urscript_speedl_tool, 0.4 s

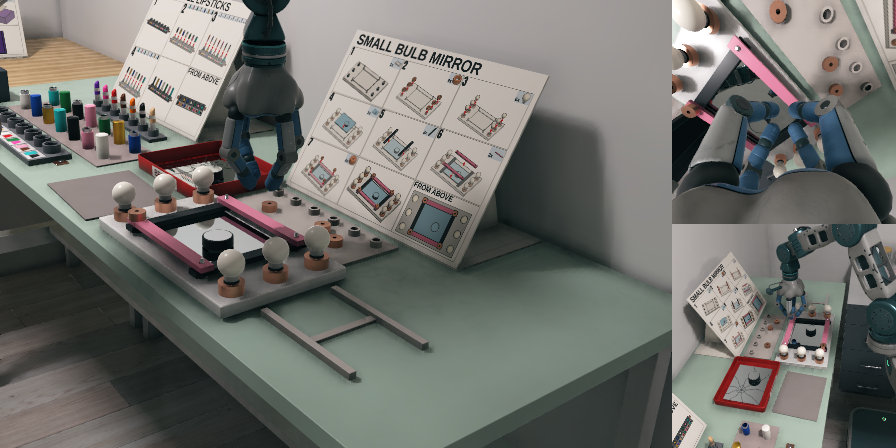R -90 387 1111, -1 100 0, 65 0 -76, 25, tips 0 -22 157, 22 0 158, 0 22 158, -22 0 158. Camera 501, 1 38 92, 100 -4 0

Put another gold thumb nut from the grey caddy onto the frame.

speedl(in_tool([0.167, 0.146, 0.060, -0.01, -0.01, -1.11]), a=5)
rq_move(216)
set_thumb([0.000, 0.000, 0.000])
set_index([0.000, 0.000, 0.000])
set_middle([0.000, 0.000, 0.000])
set_ring([0.000, 0.000, 0.000])
